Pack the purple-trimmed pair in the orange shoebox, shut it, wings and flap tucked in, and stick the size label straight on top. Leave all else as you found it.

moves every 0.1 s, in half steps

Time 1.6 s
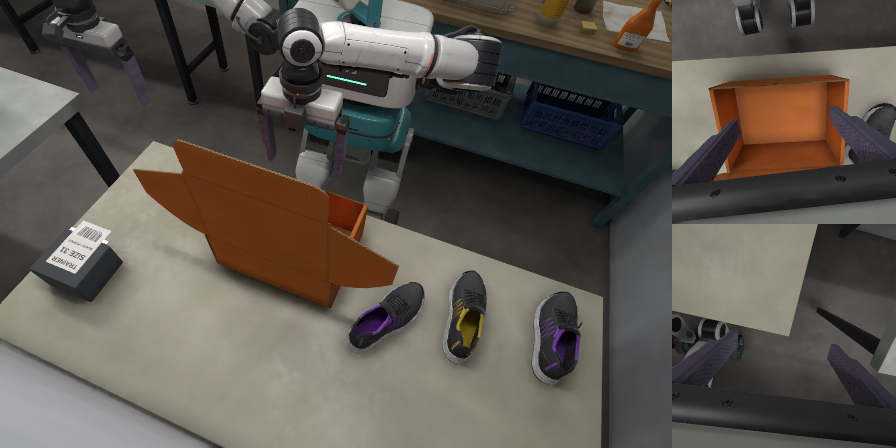C557 R377660444500600500405500530128e399605514 L489650383500600500595500470128e561600398

hold
R500496500 L500496500
R500486500e500486500 L500486500e500486500
R500472500e500470500 L500472500e500470500
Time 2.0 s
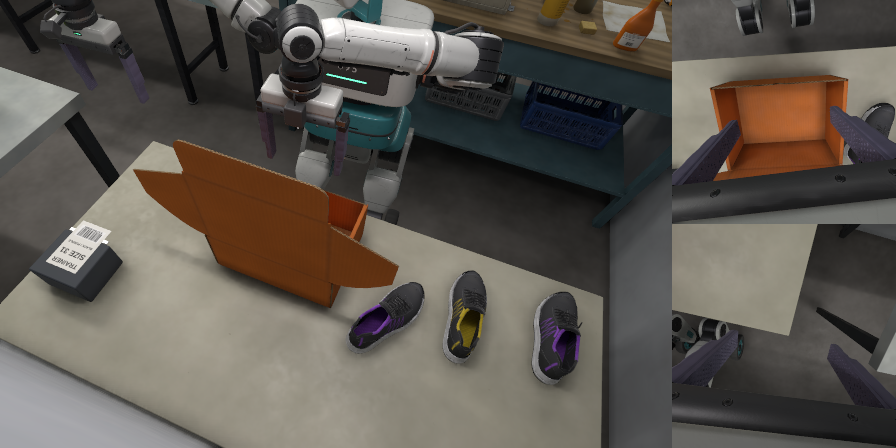C557 R377657444500600500405500530128e399604514 L489647383500600500595500470128e561599398

R500460500e500460500 L500460500e500460500
R500452500e501456498 L500452500e499458502
R500452500e501456498 L500452500e497458503
R500458500e500460500 L500458500e499460502
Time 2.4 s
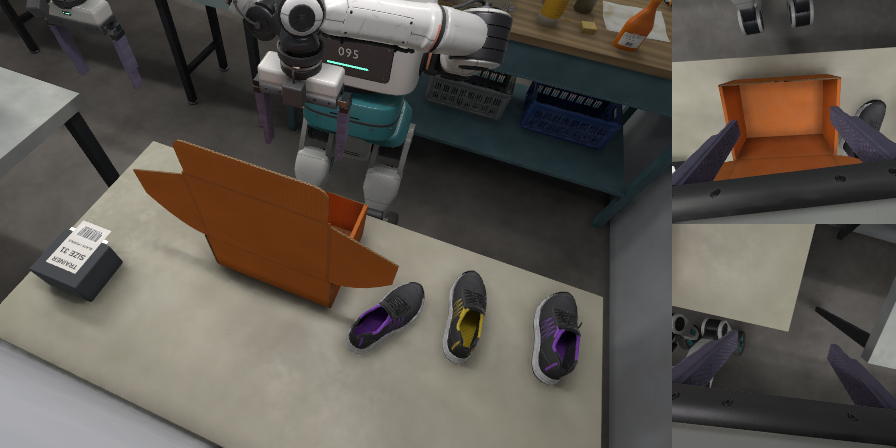C557 R377647444500600500405500530128e399595514 L489637383500600500595500470128e561590398

R500462500e500462500 L500462500e500460500
R500462500e500462500 L500462500e500462500
R500462500e500462500 L500462500e500462500
R500462500e500462500 L500462500e500462500
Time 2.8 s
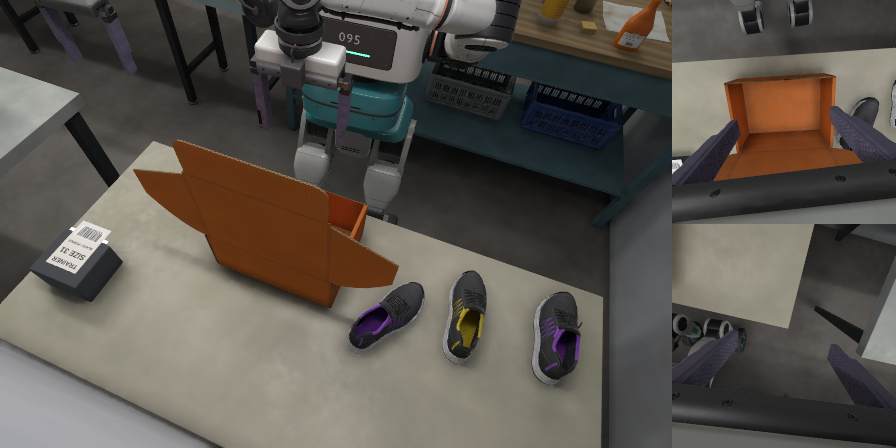C557 R377638444500600500405500530128e399586514 L489628383500600500595500470128e560581398

R500462500e500462500 L500464500e500462500
R500462500e500462500 L500462500e500462500
R500462500e500462500 L500462500e500462500
R500464500e500462500 L500462500e500462500
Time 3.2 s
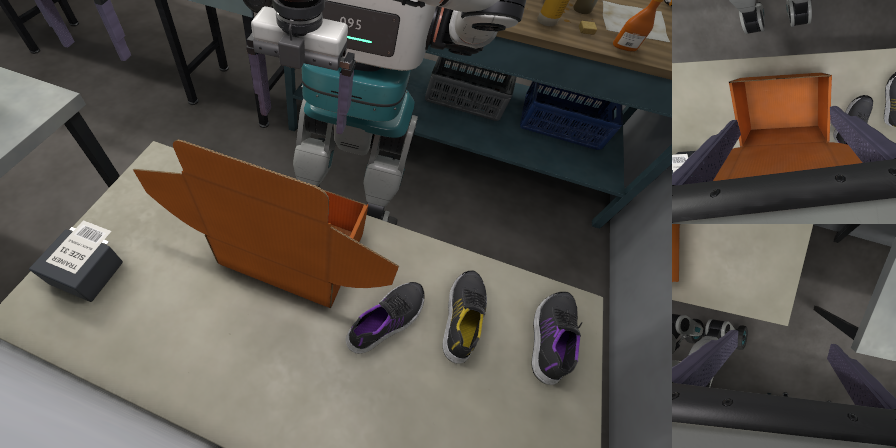C557 R377629444500600500405500530128e399577514 L489620383500600500595500470128e560572398

R500468500e499464502 L500468500e501464498
R500478500e496470502 L500478500e504468495
R500490500
hold
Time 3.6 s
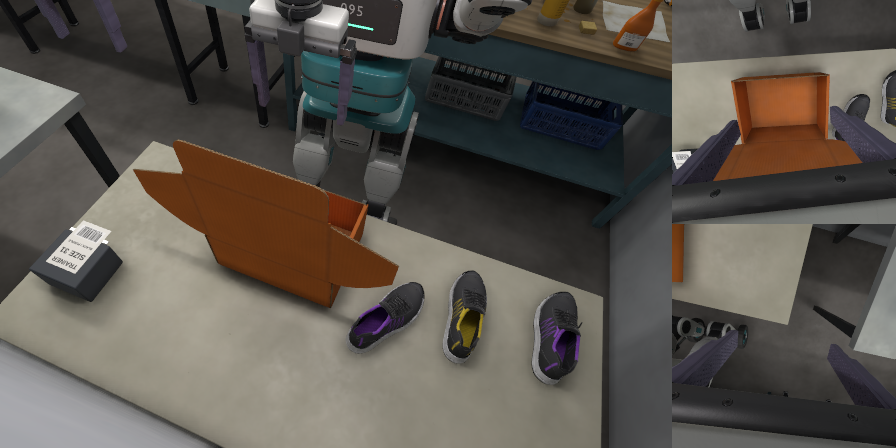C557 R377626444500600500405500530128e399571514 L489616383500600500595500470128e561566398

hold
R500498500
hold
B501500499
B510500495
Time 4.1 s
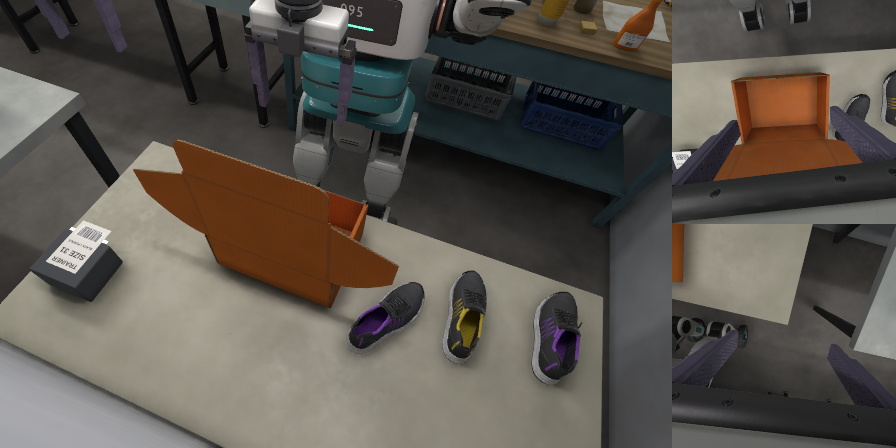C557 R377625444500600500405500530128e399571514 L489616383500600500595500470128e561566398

B525500487
B538499480
B544499476
R497502500 L498500499 B541499478
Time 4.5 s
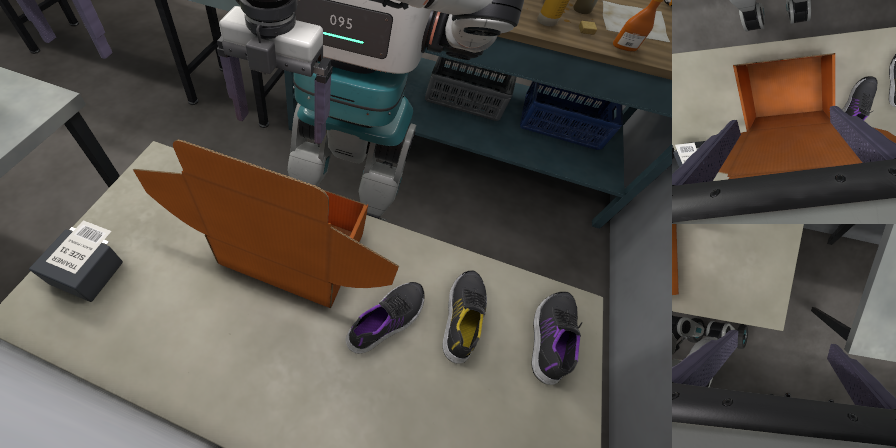C557 R369626438500600500406500535128e396571507 L479616371500600500594500465128e551566382

B529500485
R503498503 B512500494
hold
hold
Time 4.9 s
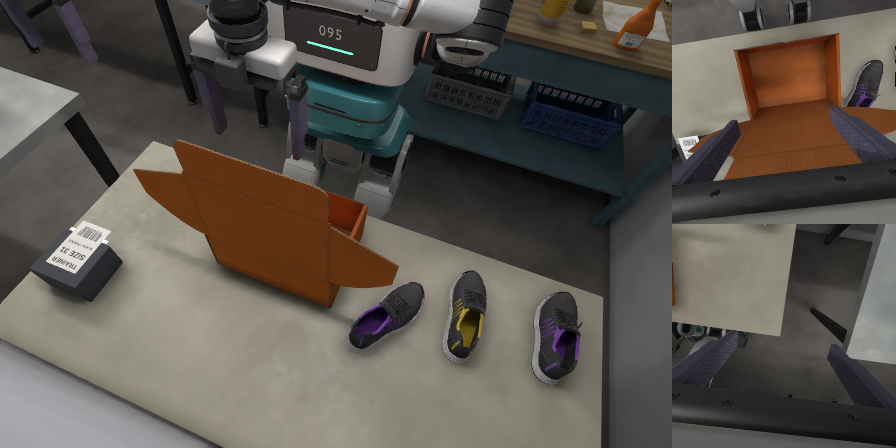C557 R366626435500600500407500538128e394571503 L473616365500600500593500462128e545566374

hold
hold
R498500499
hold
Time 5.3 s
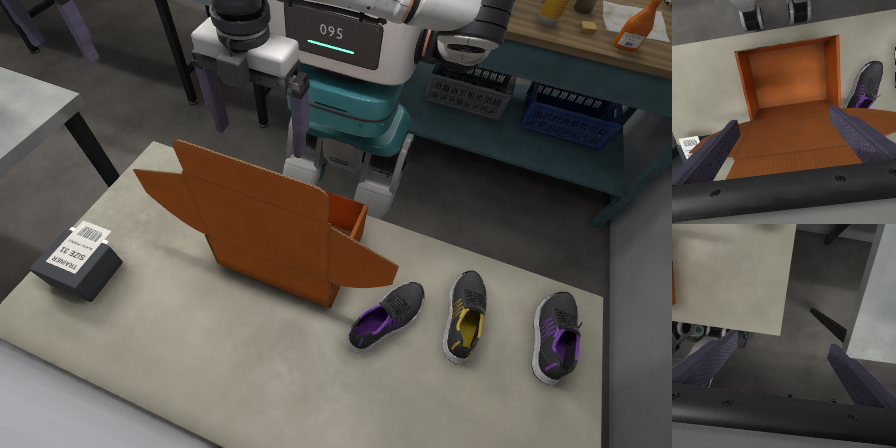C557 R366626435500600500407500538128e394571504 L473616366500600500593500462128e546566374

hold
hold
R516514487489488491460 L529508490501486498467
R533530475477474484460 L559516481501472498500
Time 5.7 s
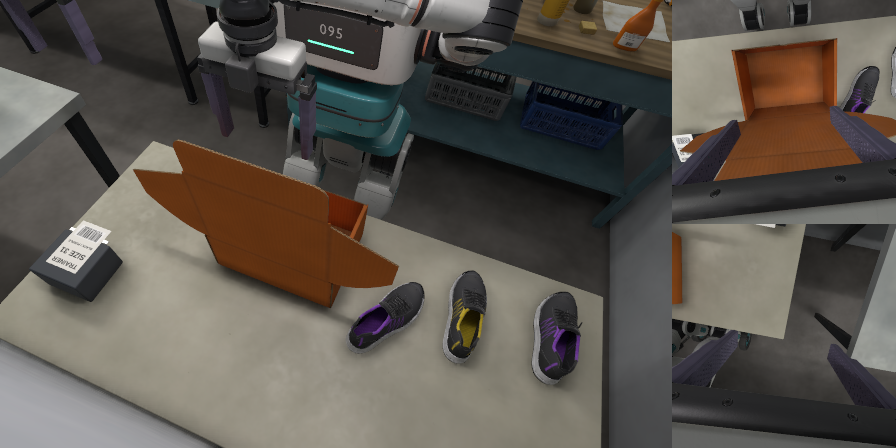C557 R368628433505600494405506531128e393574505 L477617364501600501595500469128e548566373

R545542464468464479460 L584522470501460498500
R549546455462458477500 L601526464503452497500e598504484
R552546445461454479460 L610530463503448497500e603506491
R554540436461452481460 L614530464503444497500e603512496
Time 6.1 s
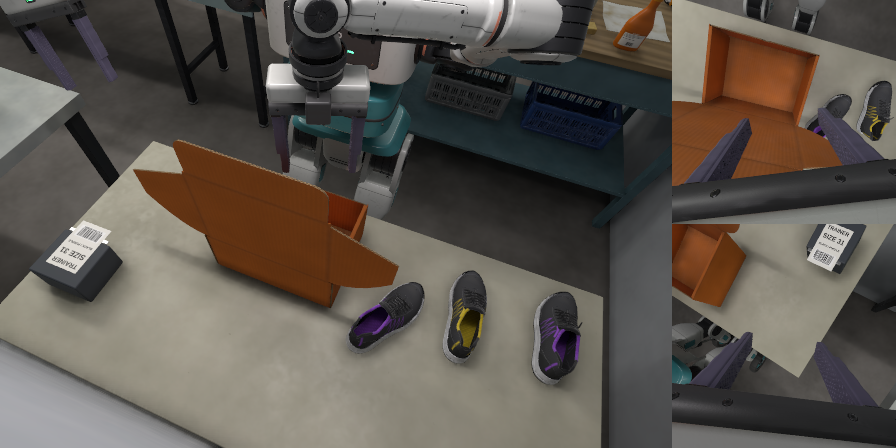C557 R379638422527592471404526494088e386596509 L500623356501600502600499506095e569567370

R556534427463452485460 L613532463503444497500e598518502
R555526419463452488460e470612442 L611532461503446497500e592522507
R552516411468454492462e470636404 L606530465502446494500e584524511
R550504407473458496500 L600528465502448494500e575522515
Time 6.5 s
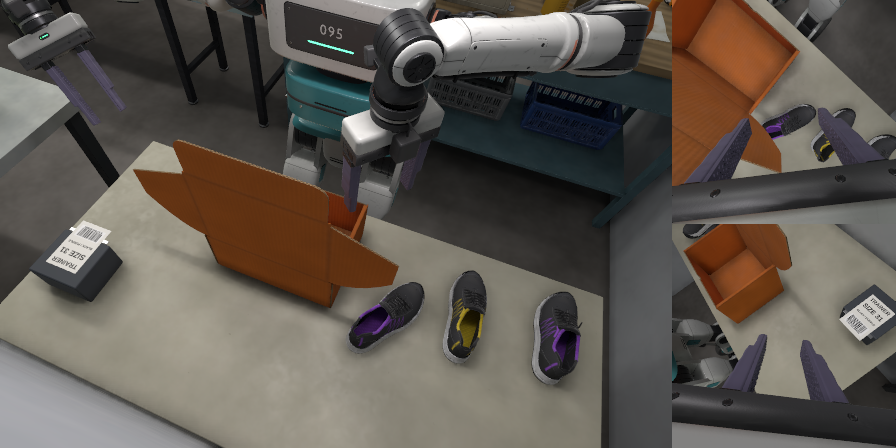C557 R391642403546580462416526453048e380619497 L524630348502600504588496547095e591572371

R555490400475460503500 L601530464501448496500
R559482399474464507500 L608534462501444496500
R559466401473466514500 L611536459500442497500
R554452408475470521500 L608536459498440496500e565534527
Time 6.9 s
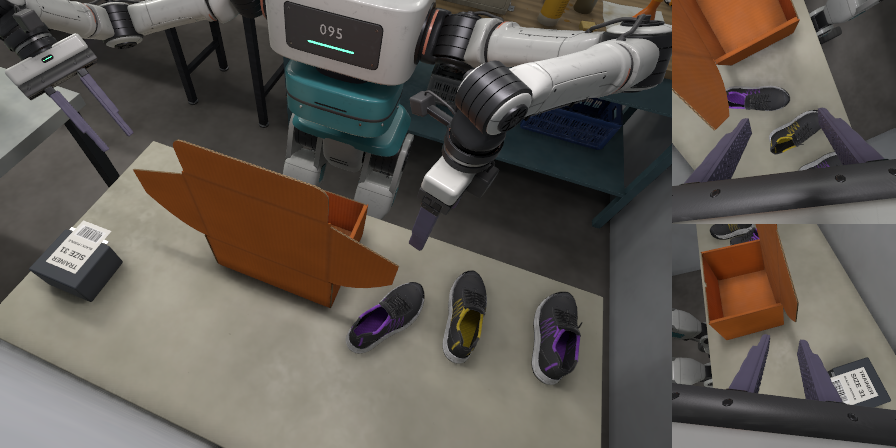C557 R404637381551577461432508427040e380631470 L548638339502600506559494581095e608580375

R549444421483472527500e512462399 L608536459499438494500e555532527
R540444435490472531500e511432416 L608538456498438496500e550536525
R531462453500472531500e514422429 L609540454498438496500e545538524
R524488470514472530500e522426435 L606540455498436496500e536536522
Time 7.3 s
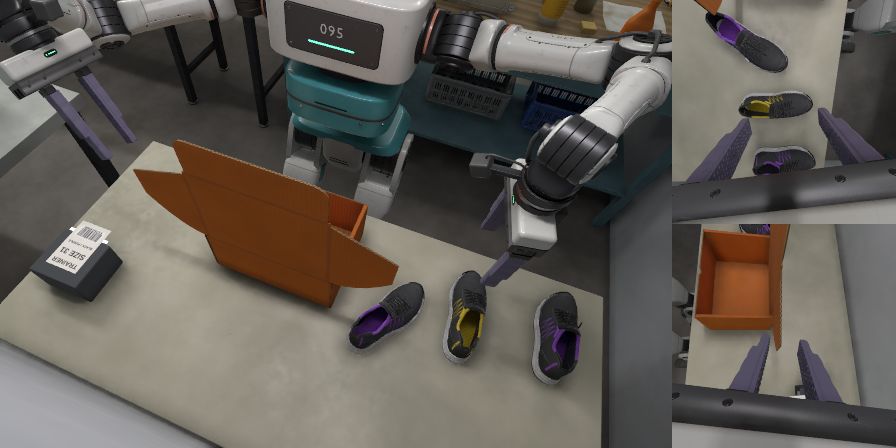C557 R412627369540586470450493414040e383618449 L572647330501600506514494599095e619588381

R517510485521476525500e524438445 L605542453497436495500e530532520
R511520496522480520500e522456456 L605542453495436496500e527536517
R506518502516488513500e516474474 L606540458495436496500e523536513
R502508501506496505500 L608540456495436496500
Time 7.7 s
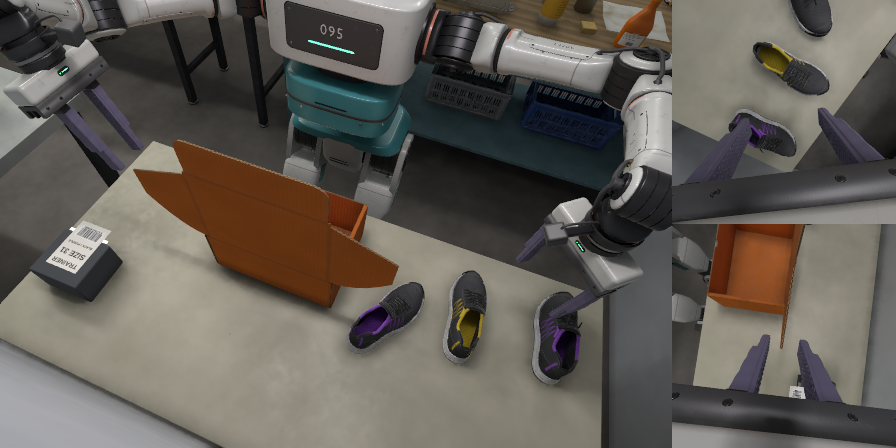C557 R415631367531594487462500407040e388608439 L596656320501600505464496593095e625596385

L604540458494436498500
L600544460494436498500
L587548465494436498500
L572552471496436499500
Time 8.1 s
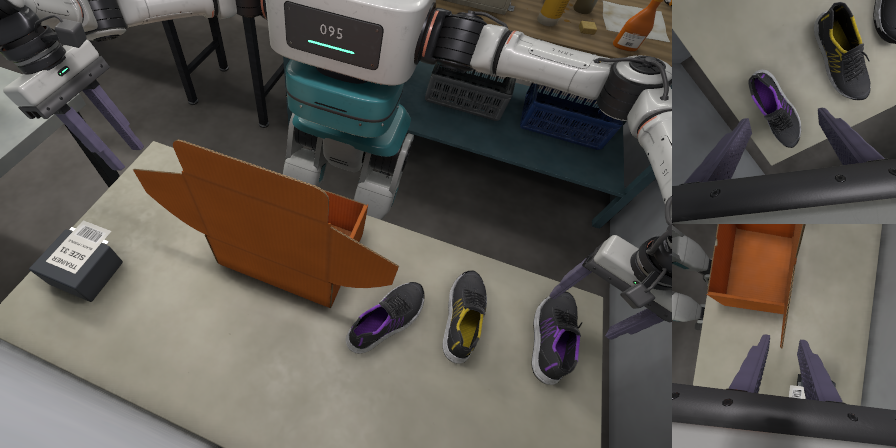C557 R414631367531594487462500407040e388608439 L617667312500600502423499564095e627601385

L548548479496446499500e499522492
L526542487496458499500e503520500
L512528494498474499500e502514501
L503510497498490499500e502506504
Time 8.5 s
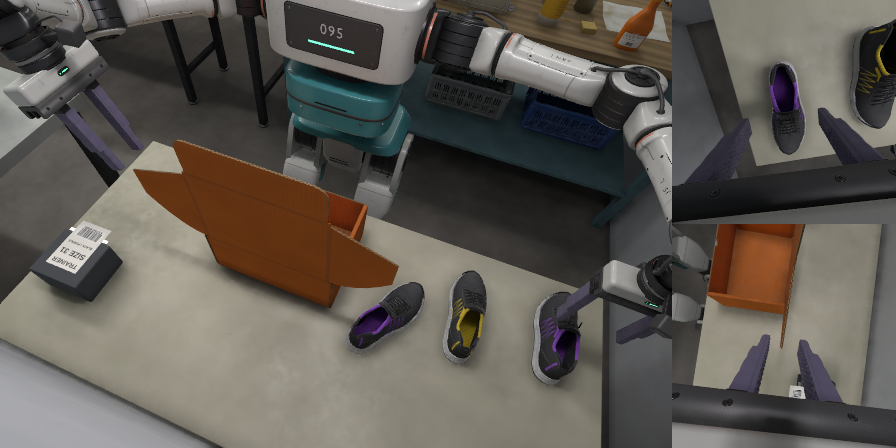C557 R414631367531594487462500407040e388608439 L623675309500600501408500540095e627604384

hold
hold
L497526500500504500500
L496556499500506500500
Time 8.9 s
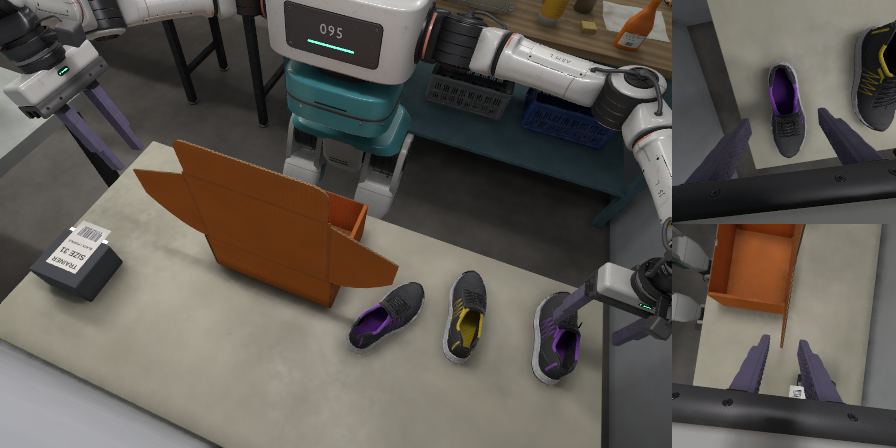C557 R414631368531594487462500407040e388608439 L622679309500600500409500542095e627605384

L497576497
L497584497500504500500
L498580499
L498568499
